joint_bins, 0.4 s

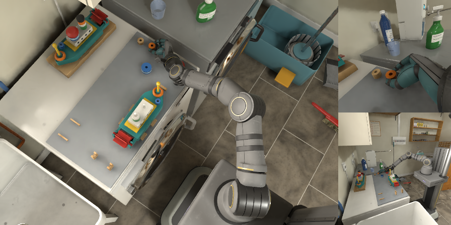R joints 61 74 43 75 19 -27 9, 639 -338 27, 82 13 -56, 15 -99 0, 12, tips 13 22 104, 13 57 105, 6 36 56. Torso joints 578. Base. Camera 244 220 1264, 14 -28 -95, -82 -57 5

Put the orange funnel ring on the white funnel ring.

160 84 151 180 124 149 122 0 128 128 128 128 128 128 128 128 126 129 128 128 128
